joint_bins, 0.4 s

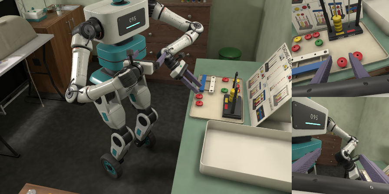R joints 28 39 -14 105 -46 89 -63, 345 -99 1110, -34 94 -7, 94 35 3, 128. L joints 65 23 -97 115 16 -102 -72, 497 105 866, 72 22 -66, 30 -96 0, 54. Torso joints 375. Base. Camera 1070 -919 1645, -56 59 -58, 75 65 -6

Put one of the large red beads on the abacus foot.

128 128 128 128 128 128 128 255 123 127 124 137 124 122 133 108 128 128 128 128
